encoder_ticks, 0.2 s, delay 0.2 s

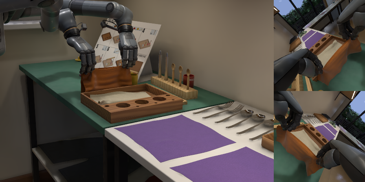R joints 109 8 -93 99 84 -98 155, 433 163 922, 3 2 -100, 73 -69 1, 0, tips 16 47 123, 25 60 123, 6 56 126, -13 51 121. L joints 52 78 -49 100 112 -62 -38, 575 266 924, -5 1 -100, -41 91 3, 0, tips 16 -46 123, 25 -58 123, 6 -55 127, -13 -51 121. Torso joints 601. Base. Camera 704 -1253 1264, -5 96 -29, 100 5 2
3291,2134,993,3169,3002,936,3811,0,16,47,123,25,60,123,6,56,126,-13,51,121,2641,2941,1488,3190,3317,1340,1619,0,16,-46,123,25,-58,123,6,-55,127,-13,-51,121,601,0,0,2048

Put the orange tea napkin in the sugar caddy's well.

3259,2162,968,3175,2981,967,3810,0,23,82,101,23,41,115,6,40,118,-13,51,121,2665,2867,1460,3140,3268,1329,1622,0,23,-82,101,24,-42,116,6,-38,118,-13,-51,121,601,0,0,2048
